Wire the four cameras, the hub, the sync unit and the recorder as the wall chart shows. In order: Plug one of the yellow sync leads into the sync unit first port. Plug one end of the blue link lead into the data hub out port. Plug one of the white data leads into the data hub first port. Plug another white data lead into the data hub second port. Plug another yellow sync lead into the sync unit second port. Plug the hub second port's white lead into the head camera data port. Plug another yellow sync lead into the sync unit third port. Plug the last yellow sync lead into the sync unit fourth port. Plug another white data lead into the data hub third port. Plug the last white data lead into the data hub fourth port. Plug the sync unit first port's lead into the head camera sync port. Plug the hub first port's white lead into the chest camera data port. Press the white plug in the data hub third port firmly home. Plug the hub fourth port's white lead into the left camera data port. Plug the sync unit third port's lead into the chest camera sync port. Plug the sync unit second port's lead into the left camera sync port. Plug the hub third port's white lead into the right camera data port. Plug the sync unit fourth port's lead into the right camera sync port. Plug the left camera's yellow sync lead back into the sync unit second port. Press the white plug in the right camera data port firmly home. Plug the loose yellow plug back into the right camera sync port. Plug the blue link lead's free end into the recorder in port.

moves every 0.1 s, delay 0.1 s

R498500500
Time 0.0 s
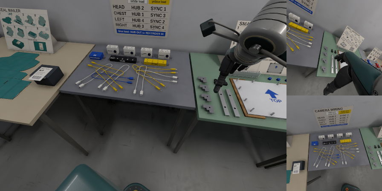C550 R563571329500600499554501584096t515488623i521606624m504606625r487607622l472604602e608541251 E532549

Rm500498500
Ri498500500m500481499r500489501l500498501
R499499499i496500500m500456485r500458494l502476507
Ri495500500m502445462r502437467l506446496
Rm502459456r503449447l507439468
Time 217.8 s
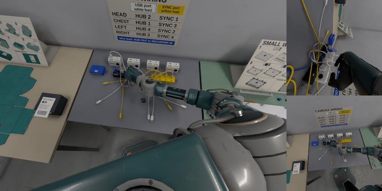C566 R485663361506559581401493513011t518528607i517566608m506543575r490541566l479539559e580609292 E482565

R515498470481499501500
R515499470480499501500
R516502470480499501500
R516503470480499502500
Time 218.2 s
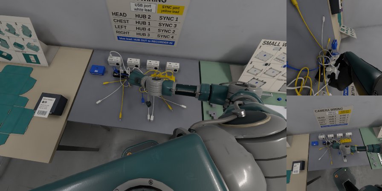C566 R490663350505576565401494514011t518528607i517565608m506543575r490541566l479539559e587602294 E482565

R516505470481500502500
R515505470481500502500
R515505470480500501500
R515505471480499501500
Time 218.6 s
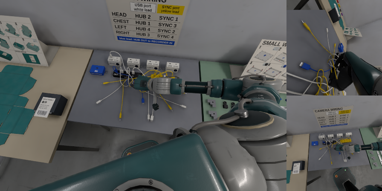C566 R498665335502592539401496515011t518528607i517565608m506543575r490541566l479539559e595590296 E482565

R515506470480499502500e511475506
R516506470480500502500e510476505
R516506470480500502500e508478505
R515506469480500502500
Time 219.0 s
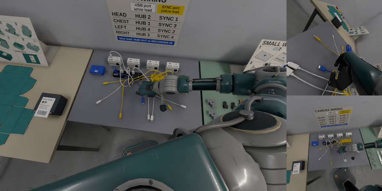C566 R504668322499599511401498515011t518528607i517565608m506543575r490541566l479539559e599581298 E482565

R515506470481500501500
R514507471482500501500
R512510475484500501500
R509513479487500502500
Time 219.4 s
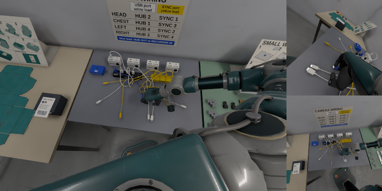C566 R511671310497599485401500516011t518528607i517565608m506543575r490541566l479539559e600576298 E482565

R505514484491500501500
R503513489495500500500
R500509494498500500500
R499506496499500500500
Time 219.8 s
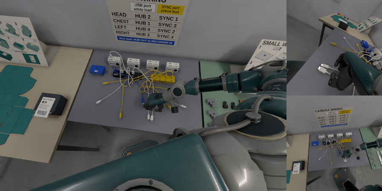C566 R513676304496597475401500516011t518528607i517565608m506543575r490541566l479539559e600579298 E482565

R499503498
hold
hold
hold
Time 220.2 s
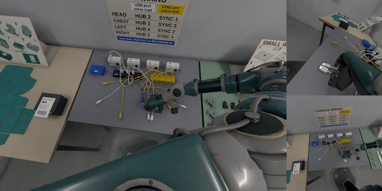C566 R513677304496596474401500516011t518528607i517565608m506543575r490541566l479539559e599579298 E482565

hold
R498503494500501500500
R497507490
R496512486
R497515486500501502500
R498514489500500506500
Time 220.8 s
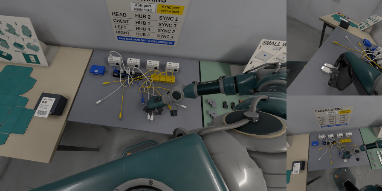C566 R512681300495596474401500517011t518528607i517565608m506543575r490541566l479539559e598582298 E482565

R500511494501500510500
R502507497502500510500
R506504498502500508500
R508501499502500505500
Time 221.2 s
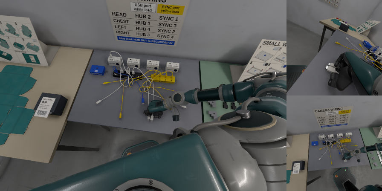C566 R512685298483595475402488517011t518528607i517565608m506543575r490541566l479539559e601587290 E482565

R509501498
R509500498
R509500497i500500499
R508500497
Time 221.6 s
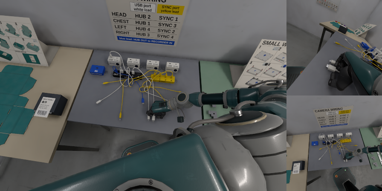C566 R516685298480595476403484517011t518528607i517565608m506543575r490541566l479539559e603587286 E482565

R507500497500500498500
R503501498499500494500
R498502499498500490500
R496503500498500489500e489490526
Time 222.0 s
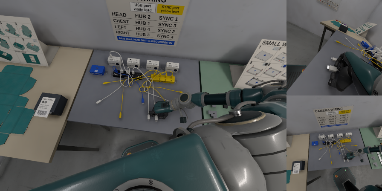C566 R519686297485596475402489517011t518529607i517566607m506543575r490541566l479539559e602585290 E482565

R497502500499500491500e489491523
hold
R499501498t499500500
hold
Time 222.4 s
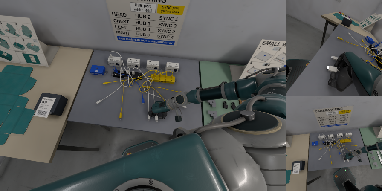C566 R519687297495596474401500517011t518529606i517566607m506543575r490541566l479539559e600582296 E482565

Rt499502500i500498500
Rt500504500i501496500
R498500499i501496501
Ri501495500
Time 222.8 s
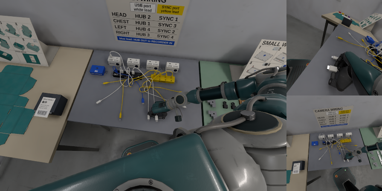C566 R519687297495596473401500517007t518531606i518563607m506543575r490541566l479539559e600582296 E482565

Rt500499501i499500500
Rt500501499i500498498m500500499r500500499
Rt500504498i501495497m500500497r500500497l500500497
Rt500506497i501493496l501500497
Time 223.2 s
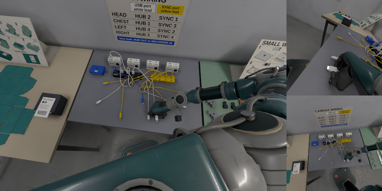C566 R519687298495596474401500517006t518532606i518562607m506543574r490541566l479539559e600582296 E482565

Rm500500497r500500497
Rt500504499i501495499m500500497r500500497l501501498
Rt499502500i500497500m500500497l500500498
Rm500500497r500500497l500500498
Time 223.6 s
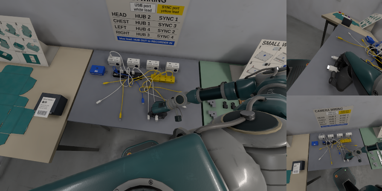C566 R519687298495596474401500517005t518532606i518561607m506544570r490541562l479540556e600582296 E482565

Rt500503499i501496498m500500497r500500497l500500498
Ri501497499r500500498
Rt500501500i500499500m500500501r500500501l500500501
R499499498t500499500i500501500m500500502
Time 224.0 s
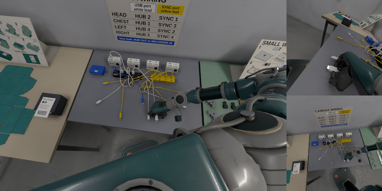C566 R519687298495596474401500517005t518532606i518561608m506544567r490540559l479540553e600582296 E482565

R499497498t500498500
R499497499499500499500t500497501i500502500
R499498500496497500500t500497501i499503500
R498499501492494501500t500498500
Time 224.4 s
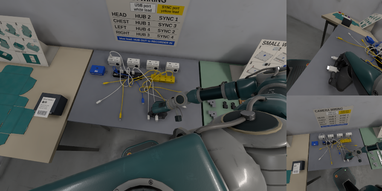C566 R519686297495596473401500517008t518530606i518562608m506544569r490540561l479540555e600582296 E482565

R498500501490492501500m500500502r500500502l500500502
R499501501490493501500m500500504r500500503
R499502501494495501500t499500500m500500504r500501503
R499502500m500500503r500500502l500500502
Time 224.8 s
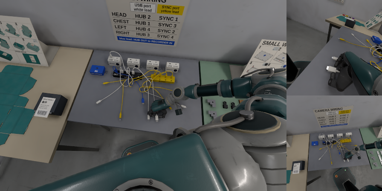C566 R519686298497592461400500508011t518529606i517565608m506543571r490540562l478540556e597585296 E482565

Rr500500502
R500501499
Rt500505500i501495500m500500501r500500502l501499502
hold
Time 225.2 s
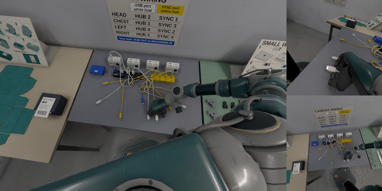C566 R519687298497591459400500506011t518529606i517565608m506543573r491540565l478540558e597587297 E482565

Ri501495500
Rt499500500i500499499
Rt499500499i500497498m500500499r499500499l500501499
Rt500503498i501494497m500500497r499500497l500500498
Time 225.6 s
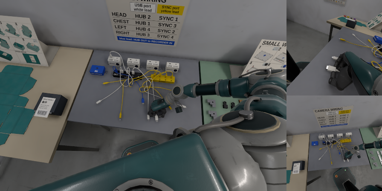C566 R519687298497591459400500506006t518532606i518562608m506543574r491540566l479539560e597587297 E482565

Rt500506498i501493497l501500497
Rt500504499i501495498m500500497r500500497l501500497
Rt500505498i501494497m500500497r500500497
Rm500500497r500500497l500500497
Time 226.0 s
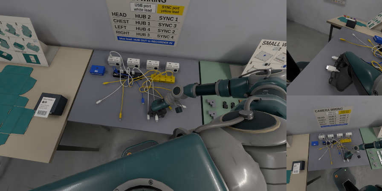C566 R519687298497591459400500506005t518532606i518561607m507543571r490540563l479539557e597587297 E482565

Rt500507497i501492497m500500497r500500497
Rm500500497r500500497l500500498
Rm500500497r500501497l500501498
R499500499t500511495i502488494m500500497
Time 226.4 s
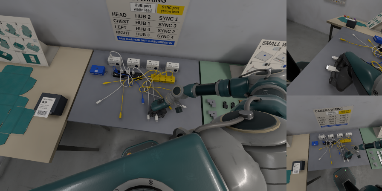C566 R519687298497591459400500506005t518532606i518560608m507543567r490540559l479539554e597587297 E482565

R500498499t501516492i503484491m500501498r500501498
R500494499m500501498r500501498l500501499
R499490500t501515492i503485491
R498485502t500510495i500489494m500501498l500501499
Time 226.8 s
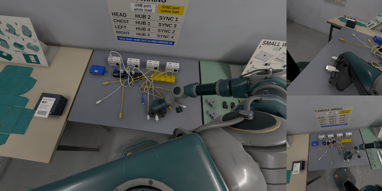C566 R519686298497591459400500506005t519533606i520560608m507544564r490541557l478541552e597585297 E482565

R497481504503500500500t500508497i500491496r500501499l500501499
R495478507506500500500t500508496
R492477510509501500500r500501499e506482504
R489477514513501500500
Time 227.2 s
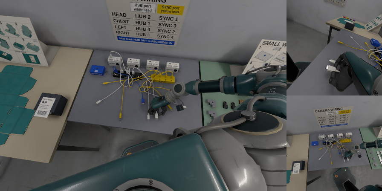C566 R517678301497593464400499506005t518532607i519560609m507545562r490542556l478542551e600579297 E482565

R486479517516501501500
R484481518518501501500
R484485518519501501500
R483488518520502501500
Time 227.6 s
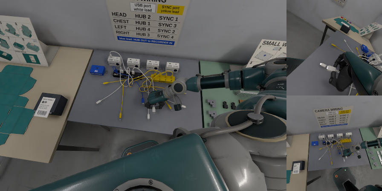C566 R513671308496598483400497507005t518532606i519560609m507545562r490543556l478542551e601575299 E482565

R483491518520502501500
R483492518520502501500t501509496i501491495
R484494519520502501500t501508496
R484495520520502501500t501509496
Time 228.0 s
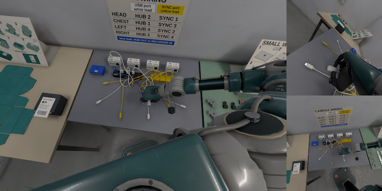C566 R505667319495599514401493508005t518532606i519560609m507545562r490543556l478542551e601580296 E482565

R484496520520502501500t501511495i502489494
R484498520520503500500t501512494i502488493
R484500520520503500500t501514493i502486492
R485502520520503500500t501516491i502485490
